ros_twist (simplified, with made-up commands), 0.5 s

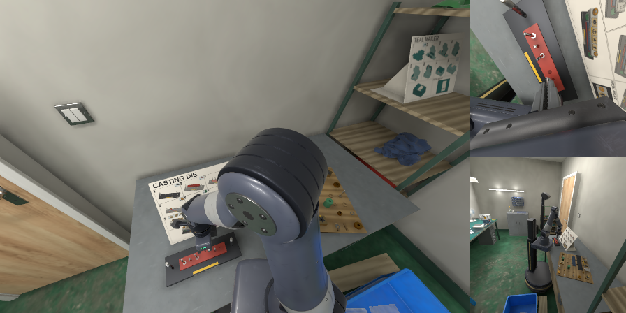R 183 297 117, -13 -5 -99, 92 36 -14, 5. Base. Head 9 45. Camera 20 168 765, 70 11 -71, 16 -99 0

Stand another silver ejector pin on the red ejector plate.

twist: {linear: {x: -0.002, y: 0.003, z: -0.054}, angular: {x: 0.00, y: 0.00, z: 0.00}}
gripper: {position: 0.000}
cmd_vel: {linear: {x: 0.000, y: 0.000}, angular: {z: 0.000}}
head: {pan: 0.00, tilt: 0.00}
